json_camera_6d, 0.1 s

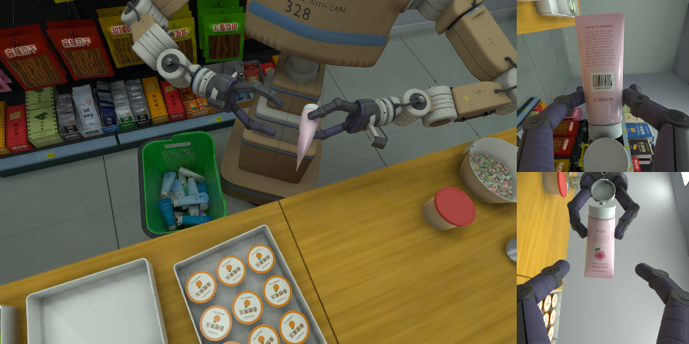R 30 -113 615, 88 46 -13, 11 -46 -88, 76, tips 0 -47 146, 0 46 146. L 110 -100 624, -96 19 -19, 9 -47 -88, 38, tips 0 28 146, 0 -26 146. Camera 1542, 12 -46 -88
{"right": {"position": [0.030, -0.113, 0.615], "rotation": [0.468, -0.756, 0.458, 0.114, -0.462, -0.879], "gripper": 0.076, "thumb": [0.000, -0.047, 0.146], "index": [0.000, 0.046, 0.146]}, "left": {"position": [0.110, -0.100, 0.624], "rotation": [0.254, 0.861, -0.440, 0.086, -0.473, -0.877], "gripper": 0.038, "thumb": [0.000, 0.028, 0.146], "index": [0.000, -0.026, 0.146]}}

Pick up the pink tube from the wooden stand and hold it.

{"right": {"position": [0.039, -0.108, 0.613], "rotation": [0.466, -0.759, 0.455, 0.118, -0.457, -0.882], "gripper": 0.076, "thumb": [0.000, -0.046, 0.146], "index": [0.000, 0.045, 0.147]}, "left": {"position": [0.106, -0.105, 0.621], "rotation": [0.267, 0.872, -0.410, 0.118, -0.452, -0.884], "gripper": 0.023, "thumb": [0.000, 0.021, 0.144], "index": [0.000, -0.016, 0.143]}}
